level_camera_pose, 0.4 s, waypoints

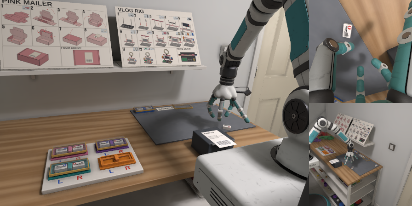R 324 361 871, 0 100 0, -88 0 -47, 53, tips 0 -35 147, 112 -36 130, 20 28 147, -20 28 147, -113 -36 129. Base. Camera 453, 1 34 94, 100 -4 0
R581590468500600500412500453053t500500500i500500500m500500500r500500500l500500500 B500500500

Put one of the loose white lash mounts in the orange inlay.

R591594474500600500452500412054i501500499m501501500r499501500l500500501
